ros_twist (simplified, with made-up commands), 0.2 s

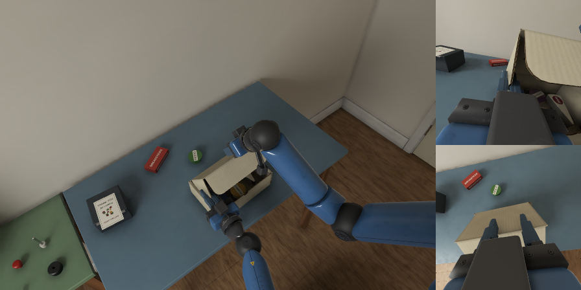R 660 -32 233, 59 4 -81, 7 -100 0, 50. L 632 109 120, 100 6 -4, 6 -100 -1, 6. Base. Camera 165 273 1000, 55 -27 -79, -53 -84 -8

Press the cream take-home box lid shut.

right_twist: {linear: {x: 0.006, y: -0.003, z: -0.079}, angular: {x: -0.01, y: 0.01, z: 0.13}}
right_gripper: {position: 0.050}
left_twist: {linear: {x: 0.000, y: 0.000, z: 0.000}, angular: {x: 0.00, y: 0.00, z: 0.00}}
left_gripper: {position: 0.020}
cmd_vel: {linear: {x: 0.000, y: 0.000}, angular: {z: 0.00}}
